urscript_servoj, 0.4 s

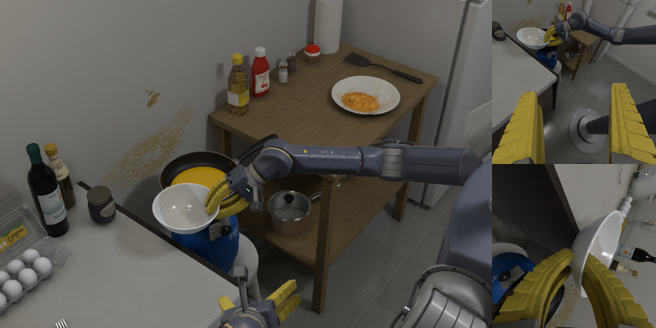R joints 47 29 -50 93 -144 62 -104, 731 -70 76, 54 56 -63, 46 42 78, 2. L joints 16 47 18 143 -112 107 -23, 380 248 286, 32 -78 -54, -79 -54 30, 110. Camera -25 911 1298, 41 -64 -65, -85 -53 -1
servoj([0.8276, 0.5001, -0.8785, 1.6226, -2.5174, 1.0880, -1.8201]) # right
rq_move(250) # right
servoj([0.2723, 0.8127, 0.3145, 2.4919, -1.9581, 1.8670, -0.3955]) # left
rq_move(0) # left

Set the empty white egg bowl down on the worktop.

servoj([0.8547, 0.3907, -0.9535, 1.6090, -2.5141, 1.1096, -1.8762]) # right
rq_move(255) # right
